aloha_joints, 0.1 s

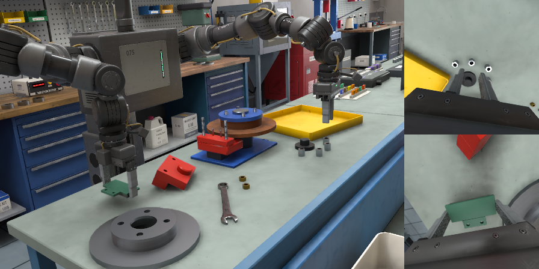R joints 114 54 -128 130 -68 0 -109, 392 -363 42, -2 0 -100, 100 0 -2, 100. L joints 107 11 -132 48 -71 37 -44, 683 268 112, 0 0 -100, 14 -99 0, 34. Torso joints 711. Base. Camera 1211 -940 459, -64 72 -29, 76 65 -7
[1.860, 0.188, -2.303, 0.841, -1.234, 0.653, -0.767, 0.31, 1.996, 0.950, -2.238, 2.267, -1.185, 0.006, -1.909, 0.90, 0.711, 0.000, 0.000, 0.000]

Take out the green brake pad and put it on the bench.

[1.862, 0.192, -2.300, 0.847, -1.235, 0.650, -0.766, 0.31, 1.929, 0.956, -2.231, 2.246, -1.169, -0.046, -1.933, 0.82, 0.711, 0.000, 0.000, 0.000]
